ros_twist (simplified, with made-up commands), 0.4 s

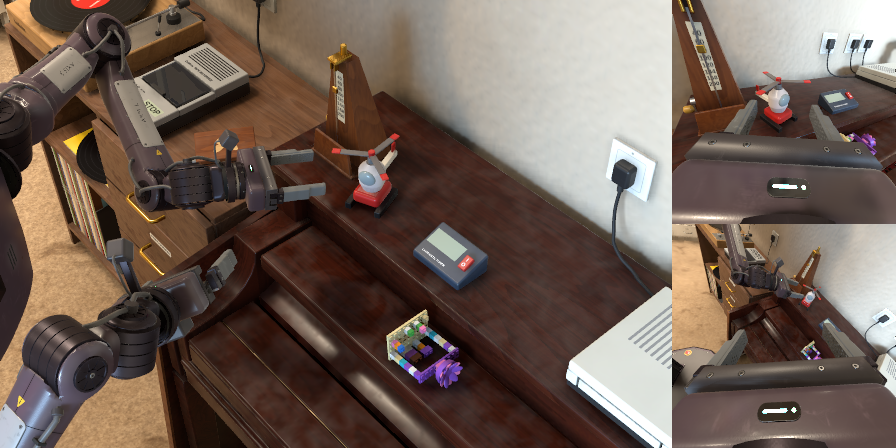R 432 -52 1206, 8 89 -44, 90 13 42, 110. L 535 365 1025, 93 35 -12, 35 -93 -5, 76. Camera 744 -905 2141, -10 71 -69, 99 10 -4

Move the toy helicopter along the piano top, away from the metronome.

right_twist: {linear: {x: 0.001, y: 0.000, z: 0.000}, angular: {x: 0.00, y: 0.00, z: 0.00}}
right_gripper: {position: 0.110}
left_twist: {linear: {x: 0.077, y: 0.059, z: -0.077}, angular: {x: -0.05, y: -0.10, z: 0.07}}
left_gripper: {position: 0.076}
